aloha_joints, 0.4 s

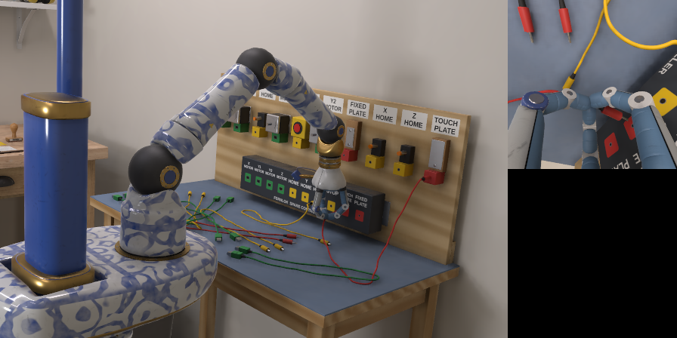R joints 0 45 1 81 -1 49 -2, 632 7 65, 10 0 -100, 99 6 10, 0, tips 0 -10 131, 7 0 134, -7 0 134. Torso joints 577. Base. Camera -678 -1105 582, 66 72 -23, 75 -66 7
[0.001, 0.778, 0.018, 1.408, -0.013, 0.858, -0.037, 0.00, 0.000, -0.010, 0.131, 0.007, 0.000, 0.134, -0.007, 0.000, 0.134, 0.577, 0.000, 0.000, 0.000]

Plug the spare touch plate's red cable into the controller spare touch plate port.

[0.004, 0.784, 0.019, 1.397, -0.013, 0.860, -0.041, 0.00, 0.000, -0.007, 0.129, -0.008, -0.004, 0.124, 0.008, -0.004, 0.124, 0.577, 0.000, 0.000, 0.000]
